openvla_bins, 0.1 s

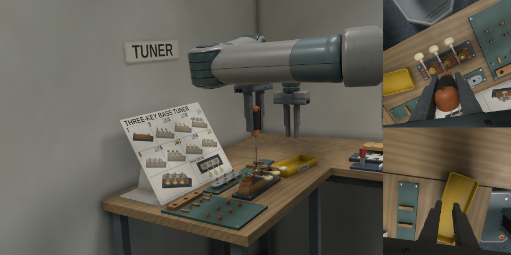R 388 25 1606, 7 98 18, 80 5 -59, 22. L 205 -2 1352, 6 98 19, -81 16 -57, 33. Base. Camera 475, -6 -98 -19

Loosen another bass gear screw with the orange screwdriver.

128 128 128 128 128 128 44 128 130 128 128 124 127 46 128 128 128
